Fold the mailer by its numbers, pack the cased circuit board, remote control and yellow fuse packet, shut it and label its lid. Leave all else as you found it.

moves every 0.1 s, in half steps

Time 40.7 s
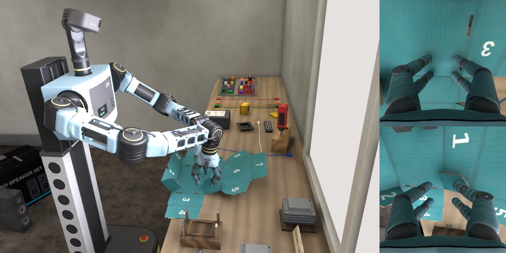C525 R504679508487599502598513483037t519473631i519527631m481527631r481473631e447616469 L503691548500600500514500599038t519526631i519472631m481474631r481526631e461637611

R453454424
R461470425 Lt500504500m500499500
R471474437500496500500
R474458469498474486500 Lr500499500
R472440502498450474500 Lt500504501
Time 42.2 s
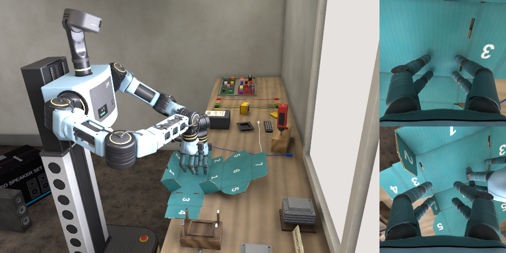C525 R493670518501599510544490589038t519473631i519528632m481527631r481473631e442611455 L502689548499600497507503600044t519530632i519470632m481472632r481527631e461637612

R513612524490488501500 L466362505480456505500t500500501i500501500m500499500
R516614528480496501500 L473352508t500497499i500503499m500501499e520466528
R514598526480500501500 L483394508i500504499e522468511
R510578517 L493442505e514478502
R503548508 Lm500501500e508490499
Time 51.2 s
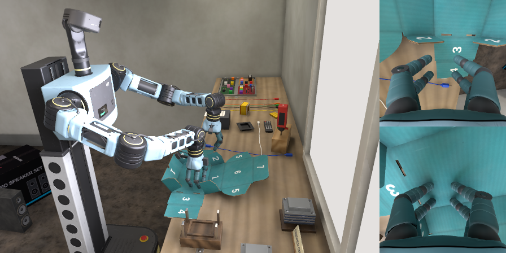C525 R497691523500600500541500591029t518477630i519522630m481522630r481478630e446620468 L513674570486599503402486516039t518527631i519473631m481473631r481527632e465628621

L491490540494526469500
L488486558492536457500
L482488563493540452500
L463498566504542443500
L438508565515544431500
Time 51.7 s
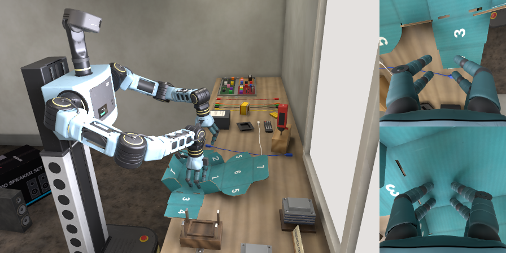C525 R497691523500600500541500591029t518477630i519522630m481522630r481478630e446620468 L512672580512599499407511536039t518527631i519473631m481473631r481527632e456630641

L420516565522546422500
L412518565525548418500
L410518563525548416500
L413522560523546420500
L427552544518536439500
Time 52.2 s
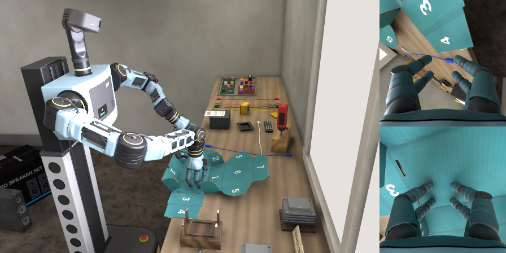C525 R497691523500600500541500591029t518477630i519522630m481522630r481478630e446620468 L495676596569572500447550569039t518527631i519472631m481473631r481527632e433622666

L449584527511526460500
L475588509505514479500
L497568494e500534484
L519538477
L534514465
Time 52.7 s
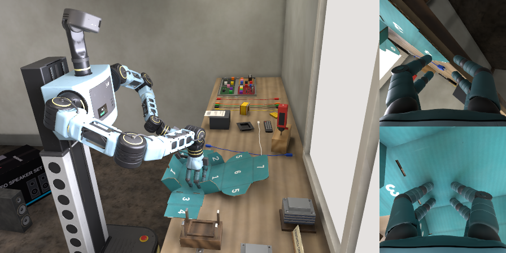C525 R497691523500600500541500591030t518476630i519522630m481522630r481478630e446620468 L490689599581559495465554577039t518527631i519472631m481473631r481527632e428625667

L530488470501504506500
L520468483500508512500
L511446490499514520500
L509434491498520529500
L507420481497526537500
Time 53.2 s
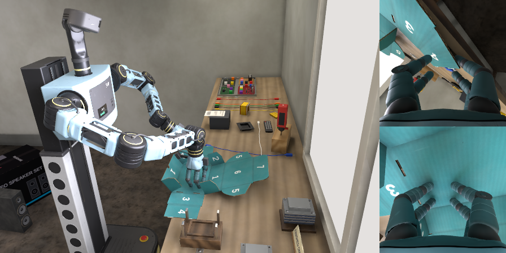C525 R497691523500600500541500591030t518476630i519522630m481522630r481478630e446620468 L495684594574567490465551579039t518527631i519472631m481473631r481527632e431621667

L506412467496532543500
L503408449496534547500t501499500
L499408434495536549500
L495418418495538551500
L491428406495538551500
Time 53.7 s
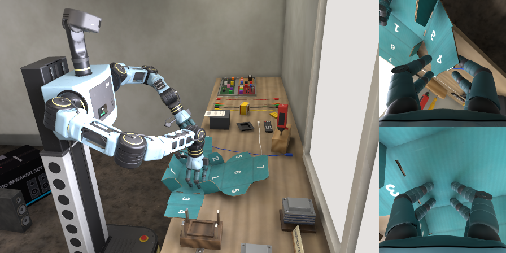C525 R497691523500600500541500591030t518476630i519522630m481522630r481478630e446620468 L495667584544586474469542585039t519528631i519472631m481473631r481527632e438614667

L488442397496534545500
L485454391497528535500e586528420
L481470394t499498500
L480482402
L483494420
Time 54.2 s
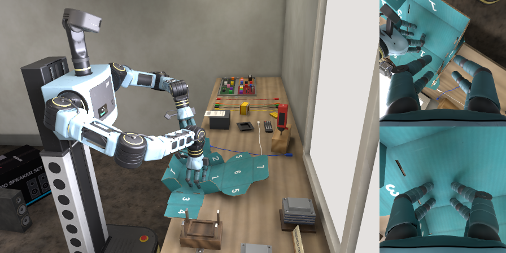C525 R497691523500600500541500591030t518476630i519522630m481522630r481478630e446619468 L492658564519592467475537589039t519527631i519472631m481473631r481527632e455620651

L488500441
L493502467
L499500490498500500500
L506500531
L514502575
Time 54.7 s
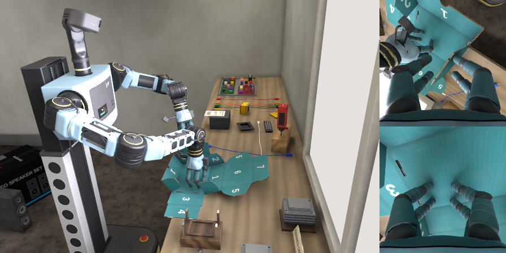C525 R497691523500600500541500591030t518476630i519522630m481522630r481478630e446619468 L490658556518592466475537589038t518527631i519472631m481473631r481527632e457621646

L519512606501494492500
L519518621502488484500t501500499
L512498613507488481500
L508470590514492486500t500501500
L519448522527512506500
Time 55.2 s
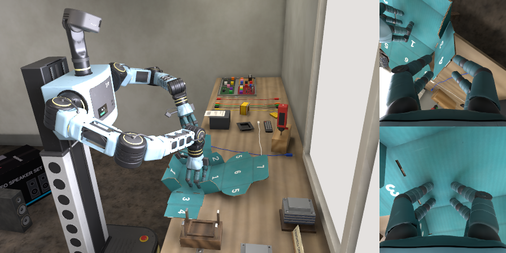C525 R497691523500600500541500591030t518476630i519522630m481522630r481478630e446620468 L494658579528591470473538589038t519527631i519472631m481473631r481527632e444614663

L531448449539532531500
L530486393536538540500e636526344
L522534364527534535500
L511570357519524524500
R495504497502502500500 L510590365513518518500
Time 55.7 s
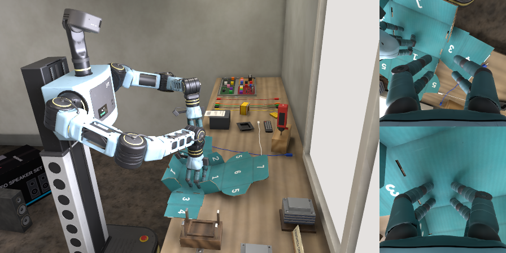C525 R497691523500600500541500591030t518476630i519522630m481522630r481477630e446620468 L499659562504599486487514598039t518527631i519472631m481473631r481527632e464618637

R490460487512504498500 L508606400508512511500
R481406478522506497500e476466427 L510620438507508505500
R479360479522504495500t500498501i500503501m500503501r500497501e477446422 L506624459512504498500
R478352485 L505620465519502493500
R483394492 L502602469517500494500
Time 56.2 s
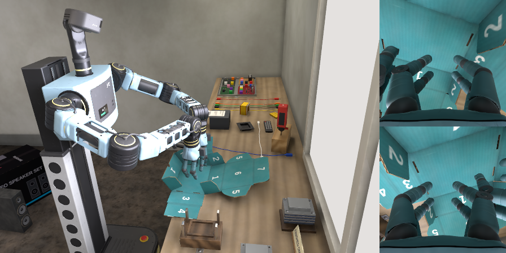C525 R494673520502599510543490590037t518473631i519526631m481526631r481474631e442613457 L501683547498600495493505600039t518527631i519473631m481473631r481527632e467626618

R492444497 L503578479
L501548490
L499524496502500498500
L498518500
Lr500499500
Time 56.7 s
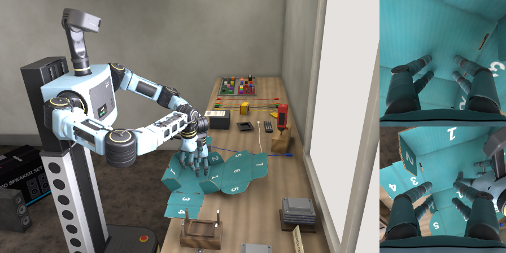C525 R493666520502599511543489590038t518473631i519527631m481527631r481473631e442610456 L502691545500600501492499600039t518527631i519473631m481474631r481528631e467628612

hold
Li500500501m500499501
R490500483499512492500 Lm500498501
R467500454501532480500
R447502426502550467500 Lr500498500
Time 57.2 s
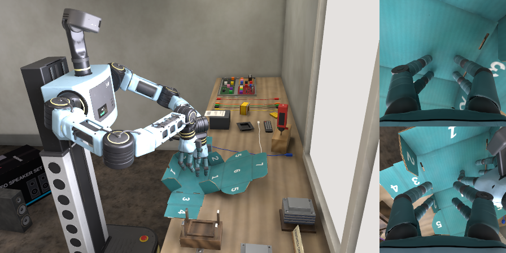C525 R492666518505599510546489588038t518473631i519527631m481527631r481473631e439610452 L502691545500600500492500600039t518528631i519473631m481474631r481528631e467628612

R435502412502558459500
R431502409502562457500 Lt501499501
R431502409504562457500 Lm500497501
R431512407496556454500
R432530404481542450500 Lr500498500
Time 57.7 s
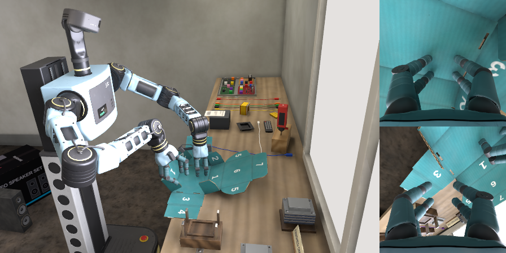C525 R478667497540591501573467559038t518473631i519527631m481527631r481473631e416611432 L502691545500600500493500600038t519527631i519473631m481474631r481527631e467628612

R434544404467530438500 Li500500501
R439550405459524425500 Lm500496501
R444558419461516423500 Lt500498500r500499501
R454580446477506449500e456534502
R470596474493498477500e485528506
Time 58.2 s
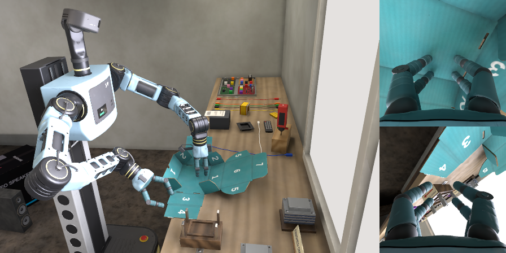C525 R468676479573563474564448556038t518473631i519527631m481527631r481473631e397616428 L502691545500600500493500600038t519527631i519473631m481474631r481526631e467628612

R491588493 Lm500495501
R513564504
R534534515500498502500
R545512520501498504500 Lr500500501
R538486513503494508500 Lr500501500
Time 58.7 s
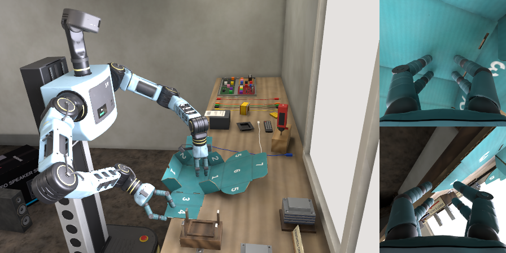C525 R468690478577559475560445558038t518473631i519527631m481527631r481473631e401621431 L502691545500600500493500600038t519527631i519473631m481473631r481526631e467628612

R523464507506490511500
R512444502509484519500
R511430507512478527500
R514418516517472536500
R518410532520468540500
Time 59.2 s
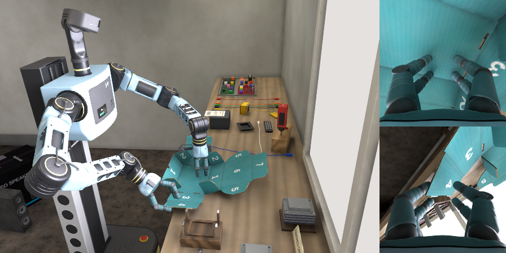C525 R473680480569571488562451562038t518473631i519527631m481527631r481473631e398612427 L502691545500600500493500600038t519527631i519473631m481473631r481526631e467628612

R523408547522466543500
R525412563522462543500t500500499 Lm500495501r500502500
R527422579524462545500 Li500499501
R529432591524462543500e584476521
R528444603519468538500t501502500
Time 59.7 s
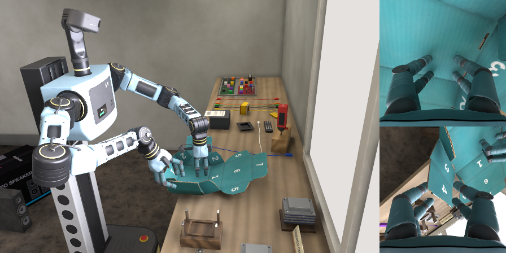C525 R477663494543589515559460570039t518472631i519527631m481527631r481473631e406604427 L502691545500600500493500600038t519527631i519473631m481473631r481527631e467628612

R527458607514476528500 Lt500497500r500501501
R523472606508486517500
R519486594
R514496575
R511502553
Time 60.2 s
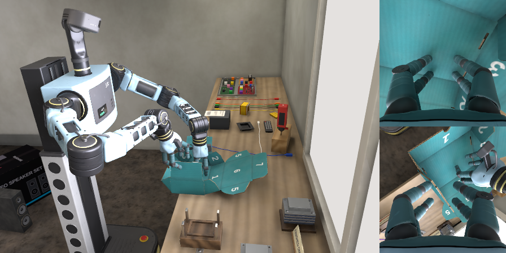C525 R481658514529593525556463574038t519473631i519527631m481527631r481473631e425604436 L502691545500600500493500600038t519527631i519473631m481473631r481527631e467628612

R506502529t499502500
R500502502
R492500459
R485502417499502496500
R477514388497508490500e401486443
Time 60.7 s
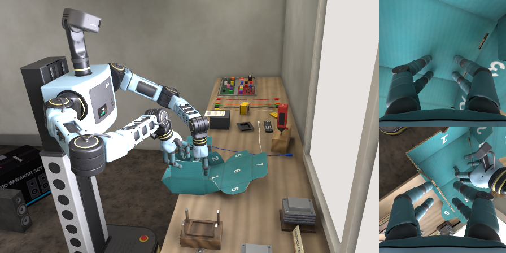C525 R481658512530592525556462574037t518474631i519527631m481527631r481473631e422604435 L502691545500600500493500600038t519527631i519473631m481473631r481527631e467628612

R469518379492514483500t500500499
R460502384489518477500t500499500
R452486414483512480500 Lr500502500
R446492491475490495500
R444510566465464511500
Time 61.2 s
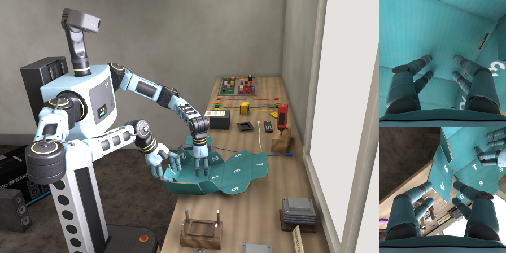C525 R473658492542589515556462573038t518473631i519527631m481527631r481473631e401601426 L502691545500600500493500600038t519527631i519473631m481473631r481527631e467628612

R443524617459448522500
R442530635457442526500e669516586 Lt500497499
R442532637457442526500 Li500499500
R446538639462450519500
R461548639472466502500 Lt499500500i500499500
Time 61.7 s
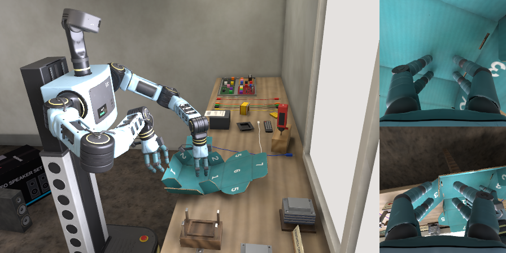C525 R460664517524597499526494596038t518473631i519527631m481527631r481473631e433605443 L502691545500600500493500600035t519525630i519473631m481473631r481528631e467628612

R472558635484484486500 Lt500501500r500500501
R482568620493494479500
R491576596497498478500 Lt500502501i500499501
R509578563 Lr500500501
R527566535 Lt500502501
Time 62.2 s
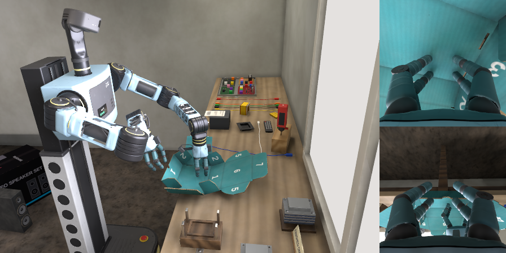C525 R457678540535593492519501598038t518473631i519527631m481527631r481473631e448615470 L502691545500600500493500600036t518525630i519473631m481473631r481528631e467628612

R540532513504500499500 L498518500t500503501r500500501
R544500498505500503500
R545484492 Lt500504501r500499501
R539482493503500504500e502478488
R529488494 Lt500505501i500499501
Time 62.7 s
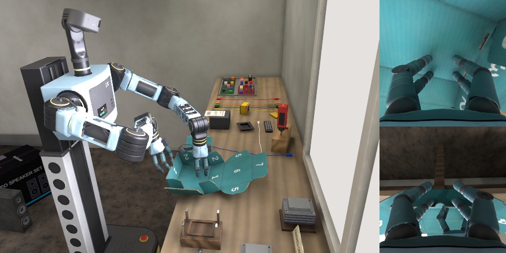C525 R466681541534594494519500598038t518473631i519527631m481527631r481473631e448615470 L502691545500600500493500600036t518525631i519473631m481473631r481528631e467628612

R514494498
R490502501r500499500 Lt500505501
R468498500 Lr500498501
R448464487501500504500
R448430463501500508500 Lt500505501
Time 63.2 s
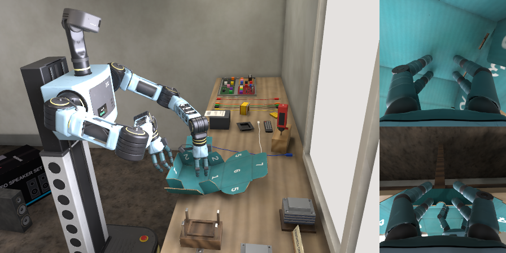C525 R464680541533594494519499598038t518473631i519527631m481527631r481473631e448614469 L502691545500600500493500600037t518527631i519473631m481473631r481528631e467628612

R476418431502500516500
R507424402503500520500 Li500499501
R529432385503500524500
R533442390503500522500
R524460424502500516500
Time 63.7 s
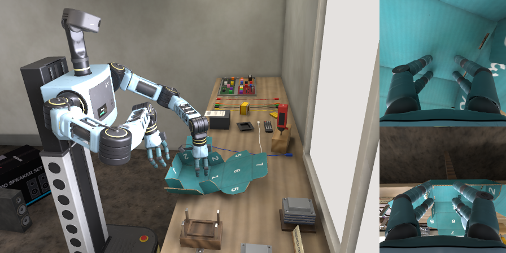C525 R462663522520598497519499598038t518473631i519527631m481527631r481473631e439605449 L502691545500600501493499600039t518528631i519473631m481472631r481528632e467628612

Li500498501r500497500
Lt500502500m500496501
hold
Lm500497501
R502500500
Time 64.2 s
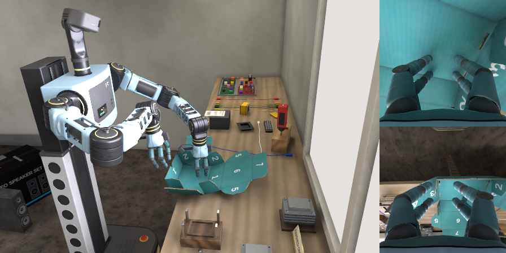C525 R464661517517599497519500598038t518473631i519527631m481527631r481473631e435603445 L502691545500600500493500600039t518528631i519473631m481472631r481528631e467628612

R537506487501500504500 L496518501499500494500i500498501r500496500
R585510472501500510500 L496516501498500484500t500501501
R626516459502500516500e514496514 L494514503495500476500m500498501
R645518454502500518500e526496529 L494514503494500473500t500500501i500497501m500501500r500499500
R651518451504500518500 L494514503492500471500m500503499r500502500
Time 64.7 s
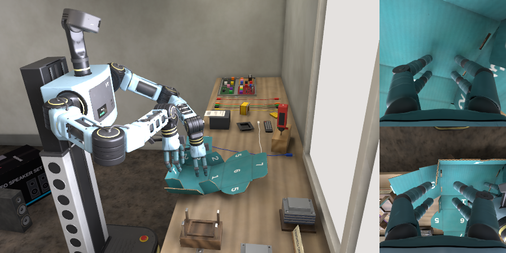C525 R481663512509600498519500598038t518473631i519527631m481527631r481473631e438603447 L501690545511599499493502600039t519528631i519473632m481470632r481524631e466629615

R651518451504500518500 L494516501492500469500t500500501
R620530461504500514500 L496516501492500475500i500499500
R577548475 Li500501500
R537564489 Lt500500502i500502499
R516574496
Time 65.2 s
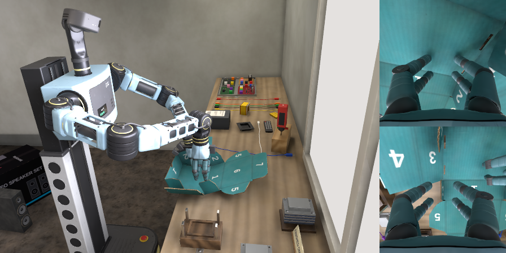C525 R502670505499600501519500598038t518473631i519527631m481527631r481473631e444606457 L501689545524597497493504600040t519527630i519472632m481473631r481527631e465629619

R508560499
R504536499
hold
hold
Lt500500502
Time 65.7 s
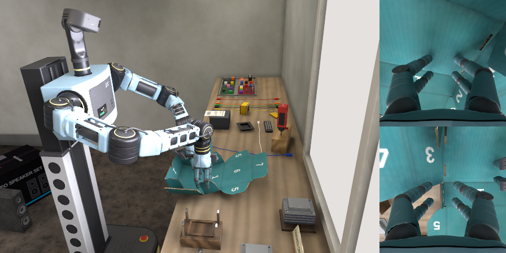C525 R503678505500600500519500598038t518473631i519527631m481527631r481473631e444610458 L501689545524597498493504600038t519527631i519473631m481473631r481527631e465629619

hold
Rt500490500i500496500m500490500r500510500
Rm500484496r500516496
Rm500483495r500517495
Ri500498500m500484494r500516494
